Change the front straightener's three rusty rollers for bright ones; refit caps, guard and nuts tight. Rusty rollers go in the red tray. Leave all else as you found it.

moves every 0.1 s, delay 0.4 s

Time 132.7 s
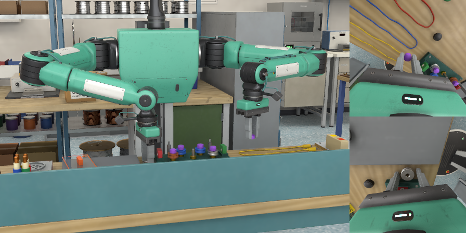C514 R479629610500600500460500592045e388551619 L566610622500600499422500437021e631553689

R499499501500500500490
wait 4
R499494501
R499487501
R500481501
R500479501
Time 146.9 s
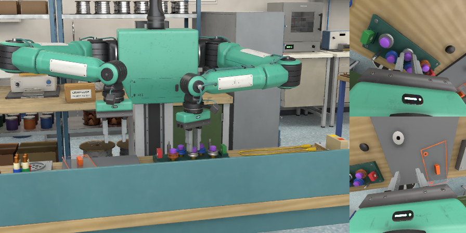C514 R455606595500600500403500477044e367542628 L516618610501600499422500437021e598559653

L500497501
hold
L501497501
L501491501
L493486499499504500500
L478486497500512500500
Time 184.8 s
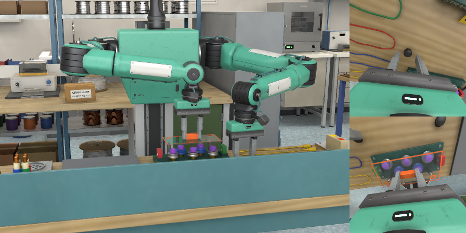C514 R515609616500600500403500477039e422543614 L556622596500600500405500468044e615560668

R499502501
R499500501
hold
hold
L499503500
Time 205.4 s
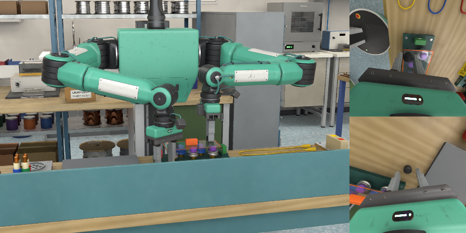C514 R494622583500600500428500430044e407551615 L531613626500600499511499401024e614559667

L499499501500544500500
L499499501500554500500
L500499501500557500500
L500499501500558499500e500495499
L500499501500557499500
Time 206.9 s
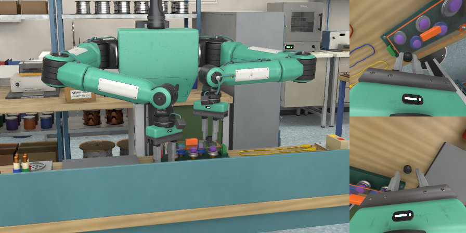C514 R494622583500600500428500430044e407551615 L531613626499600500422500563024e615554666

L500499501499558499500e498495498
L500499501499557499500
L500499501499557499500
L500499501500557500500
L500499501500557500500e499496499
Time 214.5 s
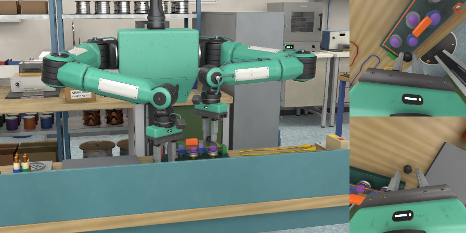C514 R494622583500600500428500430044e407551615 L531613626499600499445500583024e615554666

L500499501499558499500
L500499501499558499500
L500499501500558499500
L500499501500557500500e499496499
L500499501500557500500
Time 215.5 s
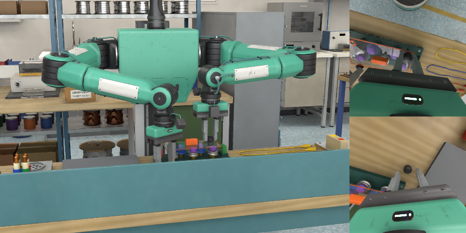C514 R494622583500600500428500430044e407551615 L531613626500600499598500520024e614551666

L500499501500535499500
hold
hold
hold
L499499501499500500510
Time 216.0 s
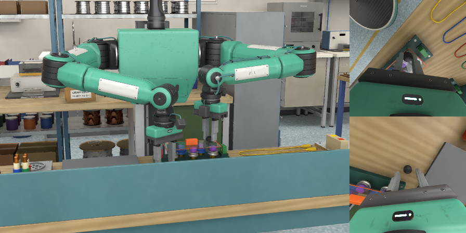C514 R494622583500600500428500430044e407551615 L531613626500600499564500423024e614550666

L499499501499500500509
hold
L500499501500500499500
L500499501500489499500
L499499500500469500500
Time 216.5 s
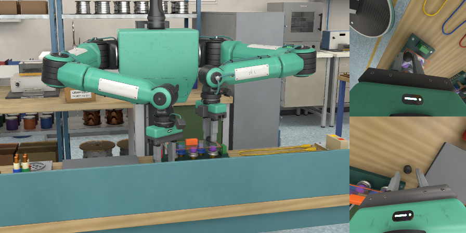C514 R494622583500600500428500430044e407551615 L531613626500600499560499420034e615550666

L499499501500453500500
L500499501500448500500e499501499
L500499501500448500500
L499499501500448500500
L499499501499447500500
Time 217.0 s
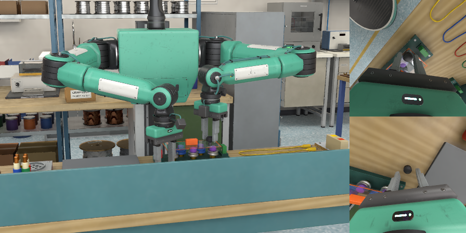C514 R494622583500600500428500430044e407551615 L531613626500600499585499448033e614551666

L499500501499447500500e499501499
L500500501500448500500
L499499501500448500500
L499499501500447500500
L499499501499447500500e499502499
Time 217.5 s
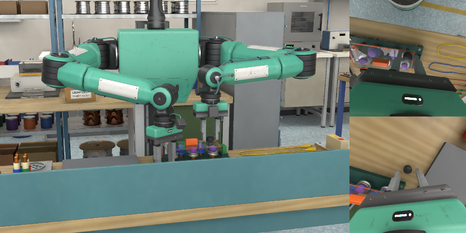C514 R494622583500600500428500430044e407552615 L531613626501600499592500539033e614552666

L500499501499448500500
L500499501500448501500
L500499501500448501500e501503501
L499499501500447500500
L499499501500447500500
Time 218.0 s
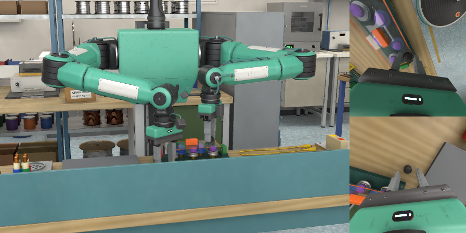C514 R494622583500600500428500430044e407551615 L531613626501600499523501597033e614553666

L499500501500448500500e499503499
L500499501500448500500
L499499501500447500500
L499499501500458500500
L499499501500479500500
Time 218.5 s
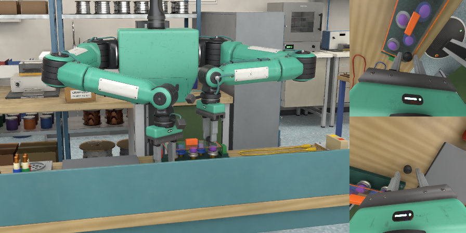C514 R494622583500600500428500430044e407551615 L531613626500600499435501576033e615554666

L499499501500494500500
hold
hold
L500499501500501500467
hold
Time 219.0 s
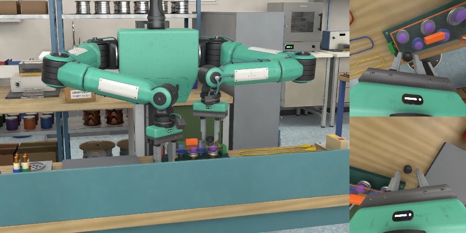C514 R494622583500600500428500430044e407551615 L531613626501600499404501529033e614555666

hold
hold
L500499501500511500500
L500499501500531500500e499497499
L500499501500546500500
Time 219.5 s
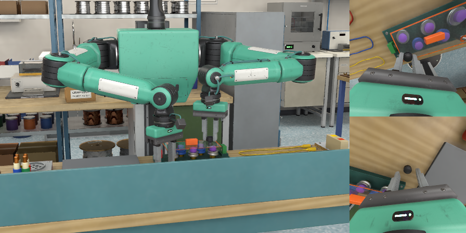C514 R494622583500600500428500430044e407551615 L531613626500600500404501529024e614555666

L500499501500552500500
L500499501500553500500e499496499
L500499501500553500500
L500499501500552500500
L500499501500553500500
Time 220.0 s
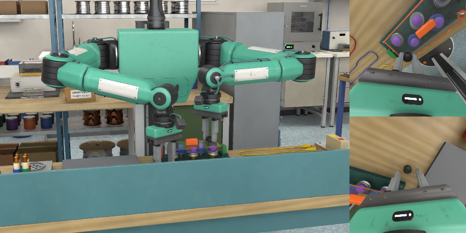C514 R494622583500600500428500430044e407551615 L531613626500600499434501576024e614555666

L500499501500553500500e499496499
L500499501500552499500
L500499501500553499500
L500499501500553499500
L500499501500553500500e499496499
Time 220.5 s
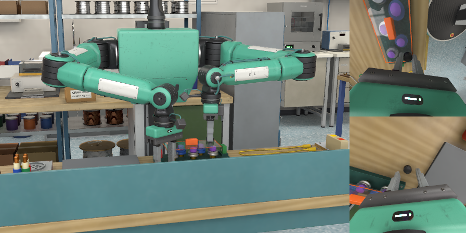C514 R494622583500600500428500430044e407551615 L531613626500600499523501597024e615553666

L500499501500552500500
L500499501500553499500
L500499501500553499500
L500499501500553499500e498496498
L500499501500553500500
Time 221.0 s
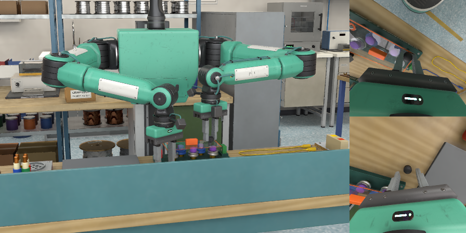C514 R494622583500600500428500430044e407552615 L531613626500600499592500538024e615551666

L500499501500554500500
L500499501500555499500
L500499501500543499500
L500500501500522500500
L500500501500507500500
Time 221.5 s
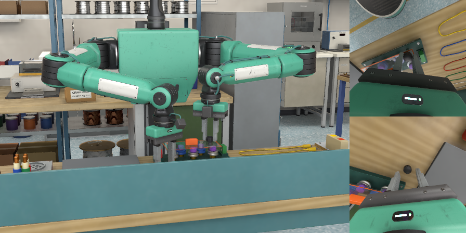C514 R494622583500600500428500430044e407551615 L531613626500600499586500449026e615550666

hold
hold
R500504501
R500508501500499500500
R499512502
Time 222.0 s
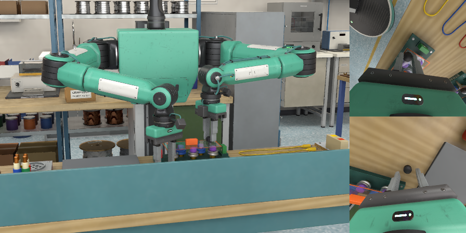C514 R494622583500600500428500430044e407551615 L531613626500600499561499421024e614551666

R499512502
R499510501
R500505500
hold
hold
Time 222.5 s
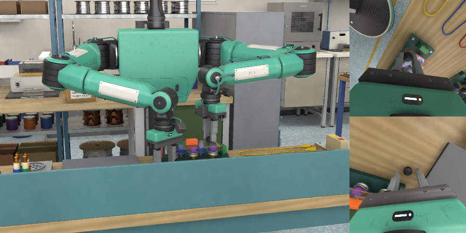C514 R494627584500600500429500430044e407554615 L531613626500600499560499420024e614551666

R499499501500500500460
R499499501500500500460
R500499501500500500464
R500499501
hold
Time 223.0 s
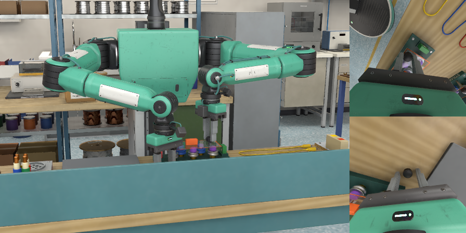C514 R494628583500600500429500430036e407555615 L531613626500600499560499420024e614551666

hold
L500499501500501500526
hold
hold
hold
R499495501 L499496501
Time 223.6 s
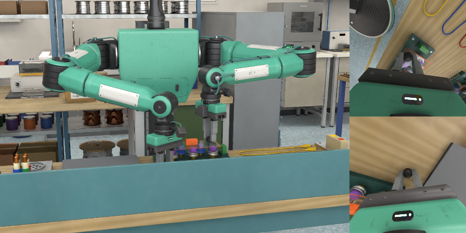C514 R494628583500600500429500430025e408555615 L531613626500600499560499420029e615551666

R499489501 L499490501
R499478501500498500500e501497499 L500480502500498500500e500488500
R500468503500495500500e499484500 L502468503500495500500e501483502
R500461511500490500500 L509462508500492500500e509481510
R502458523500486500500 L520463515500490500500
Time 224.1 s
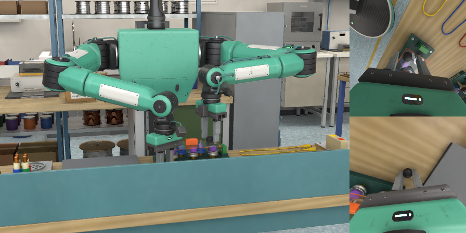C514 R494627583500600500429500430025e407554615 L531612626500600499560500420050e615550666

R503466537500484500500 L531474522500489500500
R503477548500484500500 L538486525500490500500
R503490553500484500500 L535496524500490500500
R503498555500484500500 L528499519500490500500
R502504548501483500500 L518500513500490499500
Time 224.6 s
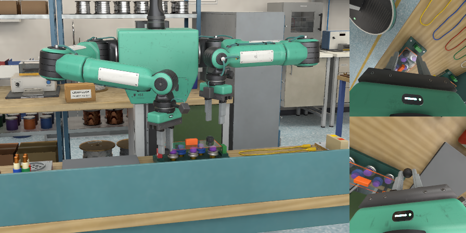C514 R495609592500600500443500418025e404544615 L539596631500600499570499429050e621541674

R501509537501483500500 L510500508501490499500
R500510522501487500500 L503499504501492500500
R500509510 L500499501500496500500
R500505503
hold
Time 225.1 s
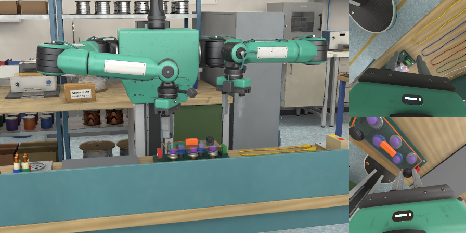C514 R496608616500600500470500405025e403544615 L552595640500600499582499443050e631543689

hold
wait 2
R499502501
R498504501
R498505501
R499504500
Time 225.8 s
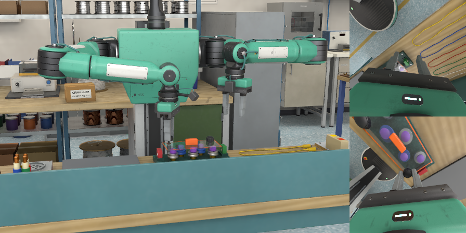C514 R496611619500600500475500403025e403545615 L552595640500600499584500446050e631543690

R499503501
Re501498500
Le499496499
hold
hold
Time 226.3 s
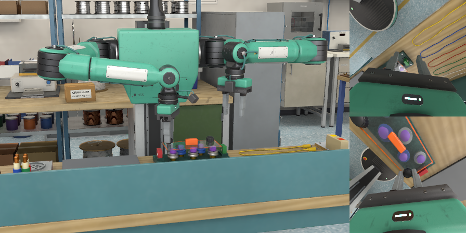C514 R496612619500600500475500403025e403546615 L552595640500600499584500446050e631543689

R499501501500522500500
R500501501500544500500
R500501501500556500500
R499501501500557500500
R499501501500557500500
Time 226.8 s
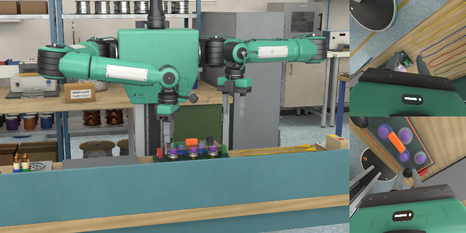C514 R496612619500600500465500406025e403545615 L552595640500600499584500446050e631541690

R499501501500557500500e500499500
R499501500500557500500
R499501500500557500500
R499501500500557500500
R499501500500557500500
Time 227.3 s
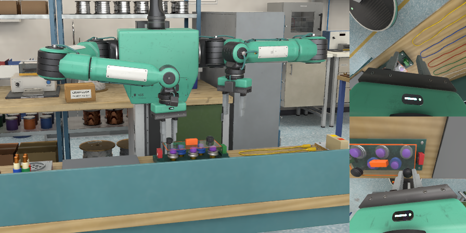C514 R496612619500600500405500469025e403546615 L552595640500600499584500446050e631541690

R499501501500557500500
R499501501500557500500
R499501501500557500500e500498500
R499501501500557500500
R499501501500558500500
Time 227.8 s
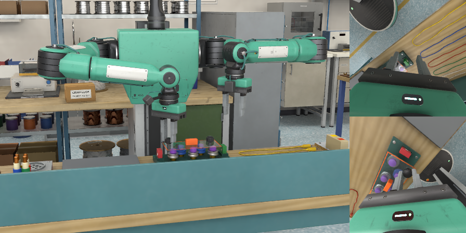C514 R496613619500600500430501571025e403546615 L552595640500600499584500446050e631542690

R499501501501557500500
R498501501501557500500
R498501501500557500500
R499501501500557500500
R499501501500557500500
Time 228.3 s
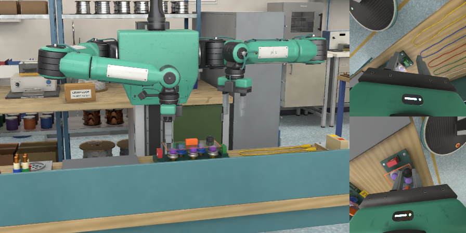C514 R496613619500600500523500597025e403545615 L552595640500600499584500446050e631542690

R499501501500557500500
R499501501500557500500e500500499
R499501501500557500500 Le499499498
R499501501500557500500
R499501501500557500500e500501500
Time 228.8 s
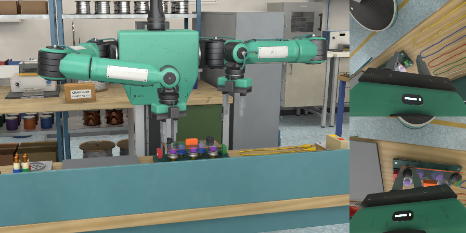C514 R496613619500600500595500532025e403546615 L552595640500600499584500446050e631542690

R499501501500556499500
R499501501500556500500
R499501501500553500500
R499501501500535500500
R500501501500514500500
